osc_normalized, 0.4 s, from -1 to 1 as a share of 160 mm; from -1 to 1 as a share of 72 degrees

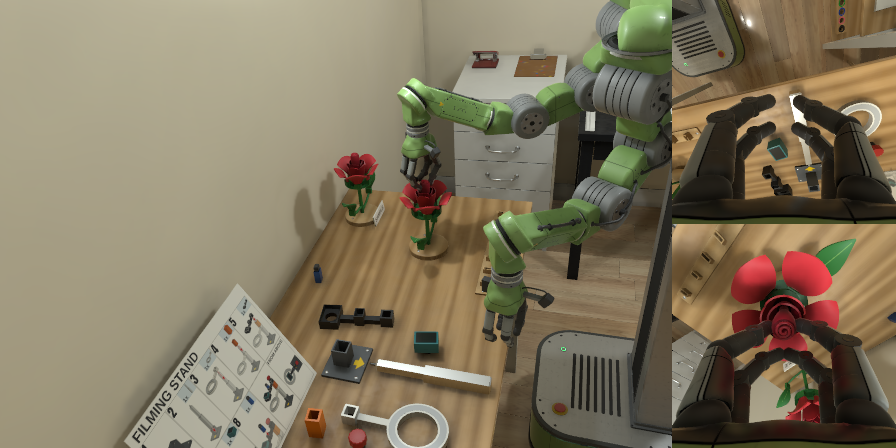R 565 22 227, 0 0 -100, 67 75 0, 20, tips 17 -17 147, 18 18 147, -18 5 142, -18 -6 143. L 282 496 164, 0 0 -100, 26 97 0, 18, tips 18 17 147, 18 -17 146, -18 -17 147, -18 17 147. Base. Camera 197 1406 1094, 35 -75 -56, -93 -33 -14

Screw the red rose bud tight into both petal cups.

[-0.025, -0.018, -0.005, -0.001, -0.001, -0.206, 0.93, 0.000, 0.000, 0.000, -0.006, 0.001, 0.000, 0.000, 0.000, 0.000, 0.000, 0.000, 0.000, 0.000, 0.000, 0.000, 0.000, 0.000, 0.000, 0.72, 0.000, 0.000, 0.000, 0.000, 0.000, 0.000, 0.000, 0.000, 0.000, 0.000, 0.000, 0.000, 0.000, 0.000, 0.000]
